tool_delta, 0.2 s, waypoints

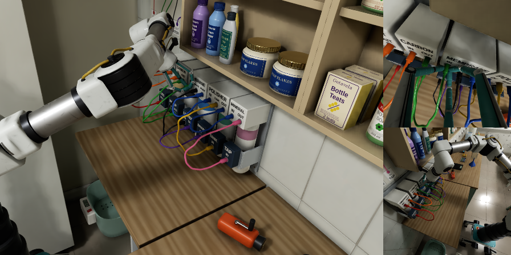R 22 510 1080, 53 77 35, 44 11 -89, 7, tips 0 -14 197, 7 6 197, 0 7 193. Base. Camera 780, 4 54 84, 100 -8 0

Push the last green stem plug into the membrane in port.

R497502499500500500531t500531487i466478479m525478484 B500500500
